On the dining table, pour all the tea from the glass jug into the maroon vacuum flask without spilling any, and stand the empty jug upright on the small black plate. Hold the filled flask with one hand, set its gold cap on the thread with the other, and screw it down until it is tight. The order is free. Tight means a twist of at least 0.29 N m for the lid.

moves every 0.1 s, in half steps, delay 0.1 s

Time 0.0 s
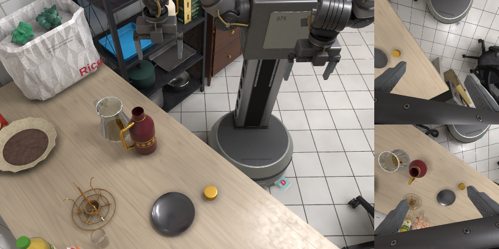C554 R474658430500600500600500501110e483595493 L585667415500600500600500501110e637594467

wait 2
R501504498500498497500
R502512494501496496500
R501520491499494494500
R504530488497490490500
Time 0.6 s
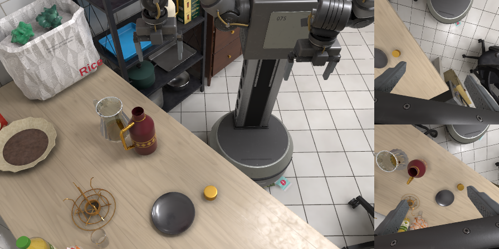C554 R475660429503600500600497503110e481596492 L585667415500600500600500501110e637594467

R506536485498488486500
R509544484497486483500
R511548481496484482500
R515556479493482478500
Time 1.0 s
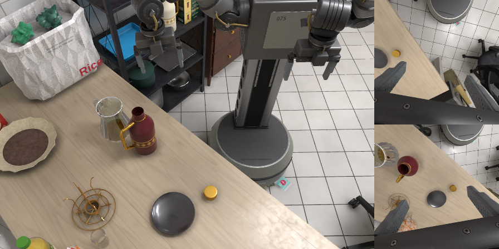C554 R477670425516599498598485515110e473603491 L585667415500600500600500501110e637594467

R519560477491480474500e437564492
R522562479490480473500e433572494
R525564479487480471500e435580498
R532562479484480467500e436586503
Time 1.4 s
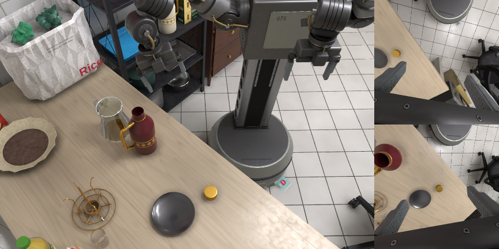C554 R481682421533594495591470529110e460617490 L585667415500600500600500501110e637594467

R537562480481482464500e437596506
R538556481478484462500e439604510
R540552482476486461500e442614515
R540546485473488459500e449620523
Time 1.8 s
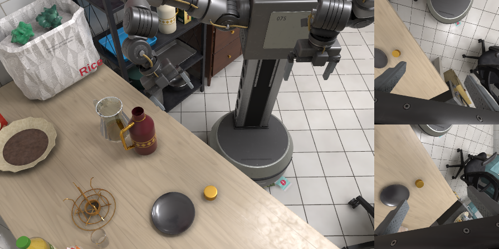C554 R489694417558581488576453545110e447638492 L585667415500600500600500501110e637594467

R538538488470492459500e455628532
R534530490469496458500e462632539
R527520493467502460500
R522512493466506458500
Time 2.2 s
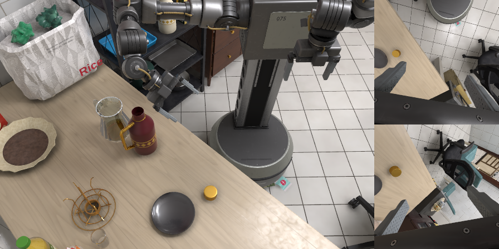C554 R496701415579556475559445559110e440664499 L585667415500600500600500501110e637594467

R512506497463510459500e493636559
R500504500462516463500e504630567
R486508502462524468500
R473516500460532477500e528620584
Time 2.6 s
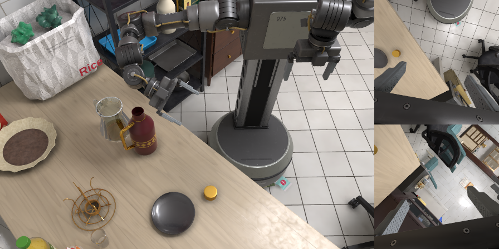C554 R496702414586525455551447568110e440692513 L585667415500600500600500501110e637594467

R457530499460544487500e537606593
R436540503462554498500e546592604
R419542513468562504500e556582611
R409538528473564507500e561564610
